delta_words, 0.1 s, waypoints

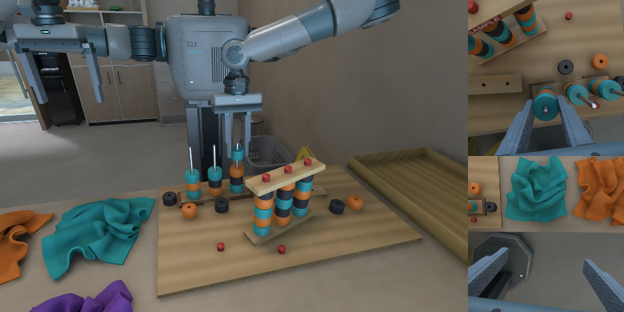R -413 183 628, 0 100 0, -99 0 -11, 128. L 14 334 628, 3 99 -13, -97 0 -24, 39. Base. Camera 495, 1 48 87, 100 -2 0

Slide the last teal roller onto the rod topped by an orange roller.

R right 0 tipaway 0 L down 27 tipaway 0 close 10 B500500500
